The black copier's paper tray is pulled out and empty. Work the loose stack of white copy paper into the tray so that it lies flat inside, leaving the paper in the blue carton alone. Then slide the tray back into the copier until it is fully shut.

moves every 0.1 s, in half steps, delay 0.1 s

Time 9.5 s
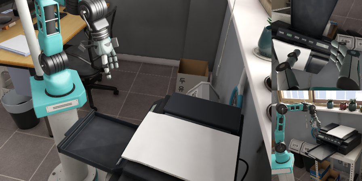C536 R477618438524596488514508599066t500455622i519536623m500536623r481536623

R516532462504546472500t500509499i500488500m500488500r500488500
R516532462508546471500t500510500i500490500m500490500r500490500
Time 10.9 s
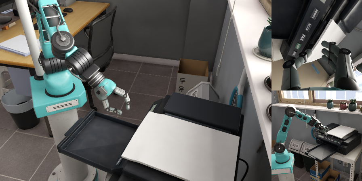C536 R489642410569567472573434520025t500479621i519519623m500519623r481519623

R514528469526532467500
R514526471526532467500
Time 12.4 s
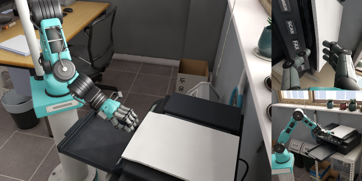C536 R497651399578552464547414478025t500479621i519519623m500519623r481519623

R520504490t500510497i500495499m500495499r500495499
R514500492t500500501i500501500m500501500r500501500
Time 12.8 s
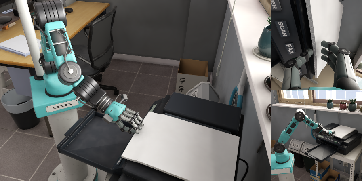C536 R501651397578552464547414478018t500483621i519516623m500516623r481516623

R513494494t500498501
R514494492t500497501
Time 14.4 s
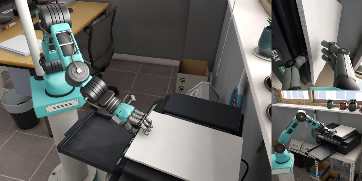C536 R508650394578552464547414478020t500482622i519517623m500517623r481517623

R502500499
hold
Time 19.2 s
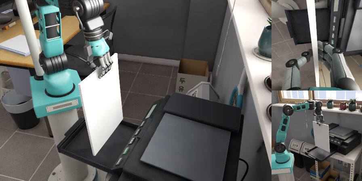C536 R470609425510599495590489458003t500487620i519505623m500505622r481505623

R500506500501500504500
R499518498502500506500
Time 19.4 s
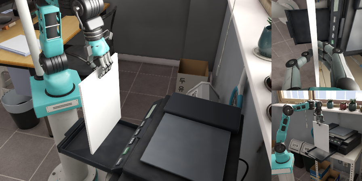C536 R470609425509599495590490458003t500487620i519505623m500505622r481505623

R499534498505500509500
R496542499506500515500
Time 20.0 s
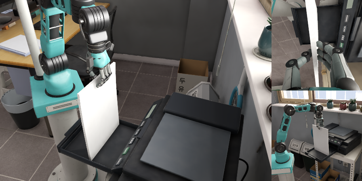C536 R464620427495600501590505458003t500486620i519505622m500504622r481504622

R425520536501500502500
R419530538496500495500m500489495r500489494
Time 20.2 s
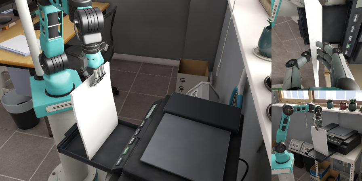C536 R457622430493600502590507458003t500486620i519504622m500504622r481504622

R425542535494500485500
R438554531489500476500
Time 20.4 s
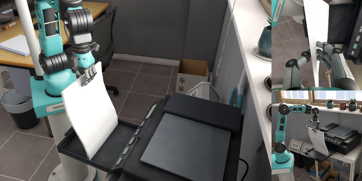C536 R448625434496600500591503458004t500486621i519504622m500504622r481504622

R459566523487500470500
R482572511487500470500
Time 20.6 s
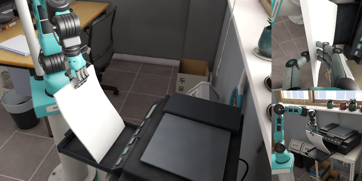C536 R442632437507600495590492458004t500485621i519504622m500504622r481504622

R506578498488502472500
R524580489486502475500
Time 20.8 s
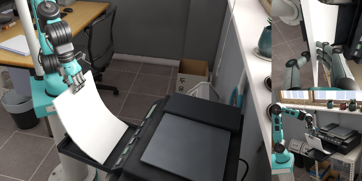C536 R441641438518598491589480458004t500485621i519504622m500504622r481504622

R536580481487500477500
R544578479489500478500
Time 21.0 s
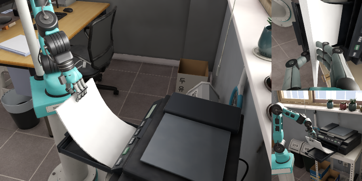C536 R444650436527595486586470459004t500485621i519504622m500504622r481504622

R542578479492500481500
R530576483491500484500
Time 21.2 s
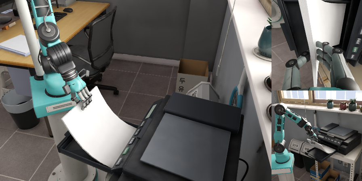C536 R449659434534592483583462460004t500485621i519504622m500504622r481504622

R509576495492500488500
R487574506
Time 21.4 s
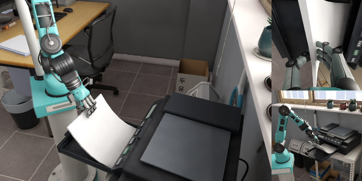C536 R452668432540590480581456462004t500485621i519504622m500504622r481504622

R479568508t500520491i500490495m500491496
R479562508501500502500
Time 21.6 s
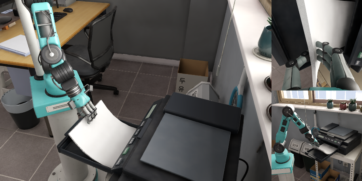C536 R450676433541589479580454462004t500485621i519503622m500504622r481504622

R485552506504500505500
R489542505504500507500
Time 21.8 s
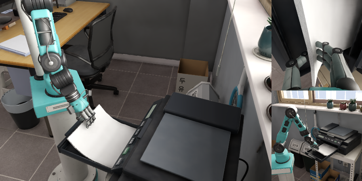C536 R448682434540589480581455462004t500484622i519503621m500503622r481503622

R493528504502500508500t500522489i500491496m500492496r500491496
R496516501502500506500
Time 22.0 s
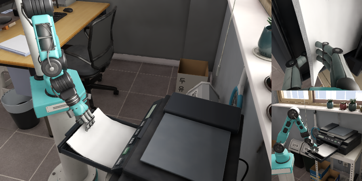C536 R447686435538590481582457461005t500484622i519503621m500503622r481503621

R498506501
hold
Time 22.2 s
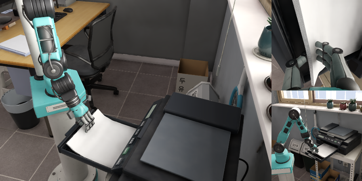C536 R447687435537591481582458461005t500484622i519503621m500503621r481503622

hold
R502502499t500512495i500496498m500496498r500495498
Rt500499500i500499500m500499500r500499500
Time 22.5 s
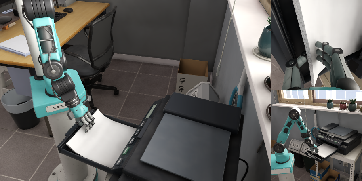C536 R447687435537591481582459461005t500484622i519503621m500503621r481503622

R502500499i500501500m500501500r500501500
hold
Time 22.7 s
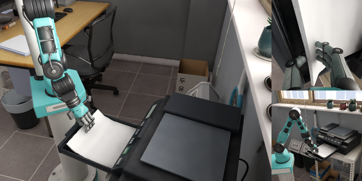C536 R447687435537591481582459461009t500480623i519504621m500504621r481503622

R502500499t500502499i500502500m500502500r500502500
R502498499t500501499r500502500
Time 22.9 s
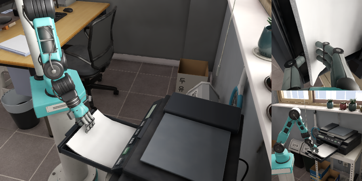C536 R447687435537591481582459461010t500480622i519505621m500505622r481505622

R502498499t500498499i500506500m500506500r500506500
R502498499t500494499i500516501m500516501r500515501
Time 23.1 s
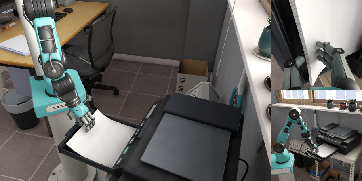C536 R447687435537591481582459461013t500478622i519506621m500506621r481507622

R502496499t500490499i500519501m500518501r500520501
Rt500489499i500517501m500516501r500515501
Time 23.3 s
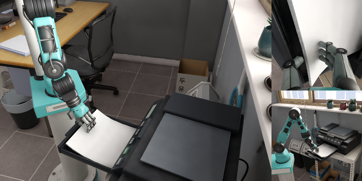C536 R447687435537591482582459461028t500474622i519517622m500517622r481517623

R496496501501500502500t500490499i500508501m500509501
R489494505504500505500m500504500
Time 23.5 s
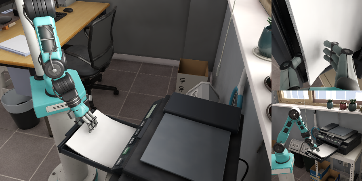C536 R447686435536591482583460461042t500467621i519525623m500524623r481524623

R482494509504500507500m500501500
R478494511504500507500
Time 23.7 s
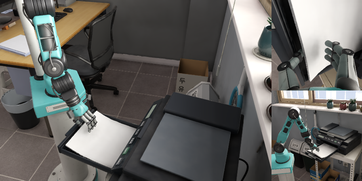C536 R445686436534593483584462460046t500464621i519525623m500525623r481525623

R476492511505500509500t500502500
R472492512505500511500t500501500
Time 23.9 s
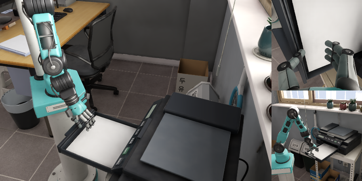C536 R442685437531594485585466460044t500466621i519525623m500525623r481525623

R465496516506500515500t500501501
R454500522510500520500t500500501
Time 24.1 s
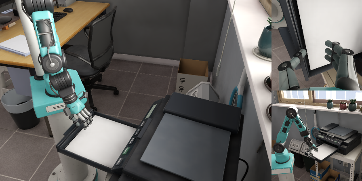C536 R439684439526596487586471459041t500470621i519525623m500525623r481525623

R445502526512500528500
R441504528515500531500t500499501
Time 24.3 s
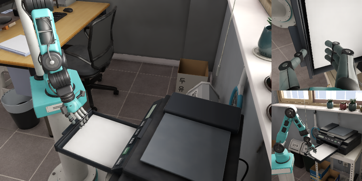C536 R432684442516598491589482458042t500468621i519525623m500525623r481525623

R440504530516500533500t500502500
R439506528516500533500t500503500
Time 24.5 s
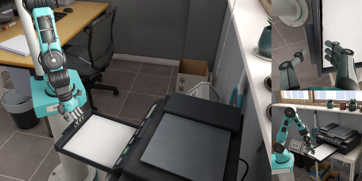C536 R425685445504600497590495457042t500468622i519525623m500525623r481525623

R445510526513500532500t500504500
R454518522512500526500t500504500
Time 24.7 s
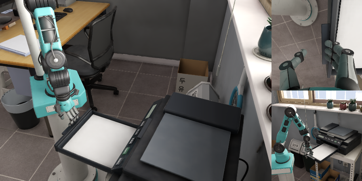C536 R419686448492600503590508457041t500470622i519525623m500525623r481525623

R473530514509500518500
R487538506506500513500
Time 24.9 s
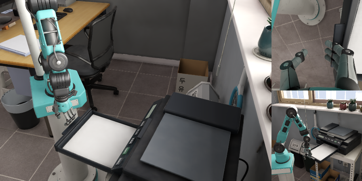C536 R415689450485599506589517458039t500472622i519525623m500525623r481525623

R498534501502500508500t500502500
R502526499501500504500
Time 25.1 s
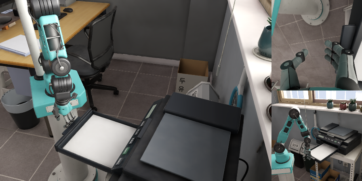C536 R415693450482598507589520458037t500472622i519525623m500525623r481525623

R502514499
Rm500501501
